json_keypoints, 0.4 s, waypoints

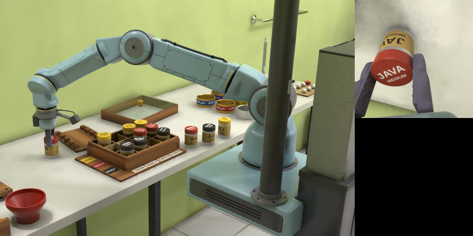R 674 312 822, 0 0 -100, -71 71 0, 44. Base. Camera -591 1124 1453, 62 -70 -35, -74 -67 1
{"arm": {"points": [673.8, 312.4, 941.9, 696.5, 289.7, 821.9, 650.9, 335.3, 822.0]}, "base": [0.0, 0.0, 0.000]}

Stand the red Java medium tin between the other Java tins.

{"arm": {"points": [672.6, 311.6, 979.6, 691.9, 292.5, 859.6, 653.3, 331.0, 859.7]}}
